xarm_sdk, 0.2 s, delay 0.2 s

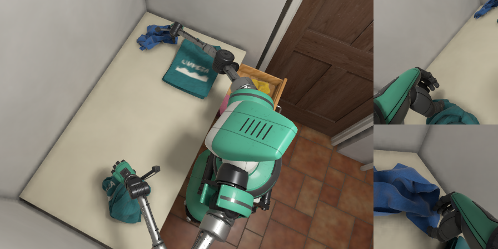R 567 -682 815, 1 2 -100, 30 -96 -2, 39, tips 15 20 125, 21 74 125, 4 74 125, -12 74 122, -28 77 109. L 489 192 990, 15 -7 -99, -85 49 -17, 32, tips 15 -23 124, 21 -70 125, 4 -71 125, -12 -71 121, -28 -73 109. Base. Camera 188 344 2187, 9 -34 -93, -95 -30 2
right.set_servo_cartesian([566.8, -681.8, 815.4, -178.9, -0.7, 17.2])
right.set_gripper_position(342)
right.move_thumb(15.1, 20.3, 124.5)
right.move_index(20.7, 73.8, 125.1)
right.move_middle(4.2, 74.0, 124.7)
right.move_ring(-12.5, 74.5, 121.6)
right.move_little(-27.5, 76.8, 109.3)
left.set_servo_cartesian([488.8, 191.7, 989.6, -170.5, 0.7, -119.8])
left.set_gripper_position(287)
left.move_thumb(15.3, -22.9, 124.2)
left.move_index(21.0, -70.2, 124.9)
left.move_middle(3.9, -70.5, 125.1)
left.move_ring(-12.4, -70.8, 121.5)
left.move_little(-27.9, -72.9, 109.3)
base.move(0.0, 0.0, 0.0)

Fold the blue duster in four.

right.set_servo_cartesian([566.7, -681.5, 813.1, -178.8, -0.7, 17.2])
right.set_gripper_position(256)
right.move_thumb(15.0, 26.1, 124.6)
right.move_index(20.7, 69.9, 125.1)
right.move_middle(4.3, 68.7, 125.1)
right.move_ring(-12.5, 69.4, 121.6)
right.move_little(-27.5, 71.8, 109.3)
left.set_servo_cartesian([489.0, 191.5, 989.5, -170.5, 0.7, -119.8])
left.set_gripper_position(286)
left.move_thumb(15.3, -22.7, 124.5)
left.move_index(21.0, -70.1, 125.0)
left.move_middle(3.9, -70.4, 125.1)
left.move_ring(-12.5, -70.5, 121.9)
left.move_little(-28.0, -72.9, 109.1)
base.move(0.0, -0.1, 0.0)
